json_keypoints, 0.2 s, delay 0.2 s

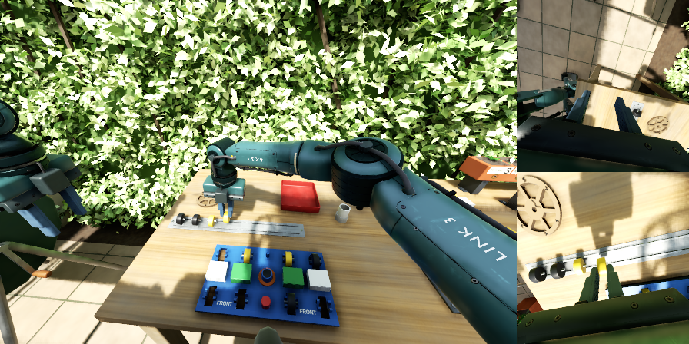R 504 122 67, 1 6 -100, -4 -100 -6, 15. L 346 408 193, -1 0 -100, 100 -3 -1, 45. Base. Camera 119 4 461, 85 4 -53, 5 -100 0
{"right": {"points": [502.9, 114.8, 186.5, 504.7, 139.2, 67.7, 503.3, 104.6, 65.6]}, "left": {"points": [347.2, 407.2, 312.9, 378.2, 406.6, 192.5, 313.2, 408.7, 193.3]}, "base": [0.0, 0.0, 0.000]}

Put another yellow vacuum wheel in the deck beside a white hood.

{"right": {"points": [454.0, 116.4, 225.7, 454.7, 131.8, 106.3, 453.9, 111.8, 105.4]}, "left": {"points": [347.2, 407.2, 312.9, 378.1, 406.5, 192.5, 313.1, 408.7, 193.3]}}
